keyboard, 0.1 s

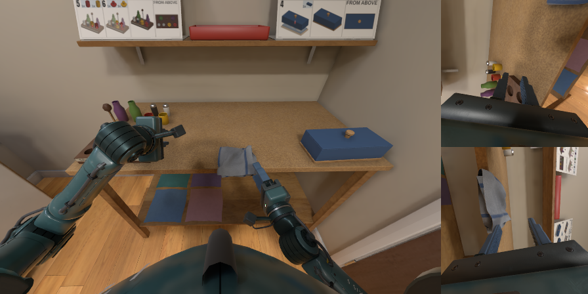R 118 377 304, -26 0 97, -15 -99 -4, 56. L -181 289 376, -2 57 82, 1 82 -57, 26. Base. Head 0 41. Camera 471, 0 66 75, 100 0 0

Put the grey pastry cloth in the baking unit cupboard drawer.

R> a4 f5 e1 j1
